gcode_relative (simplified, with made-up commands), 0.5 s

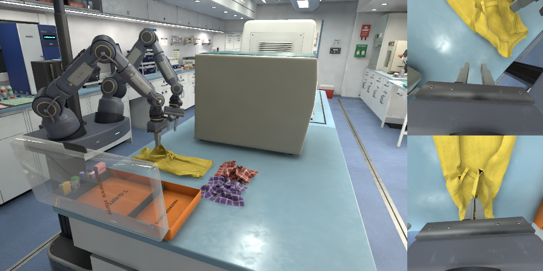R 417 78 96, 0 0 -100, -1 -100 0, 2. L 396 257 118, 0 -32 -95, -77 -61 20, 27. Base. Camera 1073 -946 579, -35 87 -34, 93 38 2

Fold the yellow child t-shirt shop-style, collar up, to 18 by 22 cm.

T1 G91 G1 X-14.7 Y-58.3 Z36.3 A0.0 B0.0 C0.0 S2.1
